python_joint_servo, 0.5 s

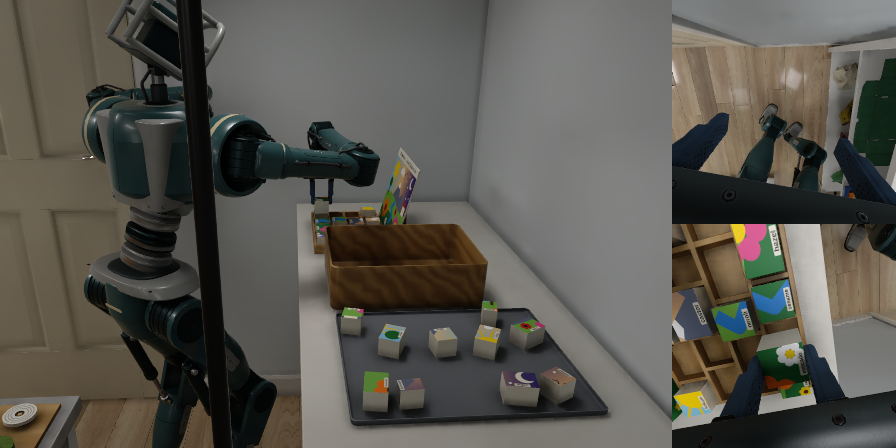R joints 77 29 -78 90 -101 96 -161, 495 -115 101, 0 0 -100, -64 76 0, 41. L joints 101 65 -91 121 -81 95 -99, 379 262 191, 0 0 -100, 42 -91 0, 110. Torso joints 403. Base. Camera -786 -1079 630, 76 54 -35, 58 -81 1
right.servo_j([1.352, 0.506, -1.354, 1.567, -1.762, 1.674, -2.811])
right.gripper.move(0.041)
left.servo_j([1.769, 1.129, -1.588, 2.105, -1.410, 1.665, -1.724])
left.gripper.move(0.110)
torso.move(0.403)
base.move(0.000, 0.000, 0.000)

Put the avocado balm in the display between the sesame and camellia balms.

right.servo_j([1.312, 0.508, -1.377, 1.562, -1.796, 1.630, -2.798])
right.gripper.move(0.039)
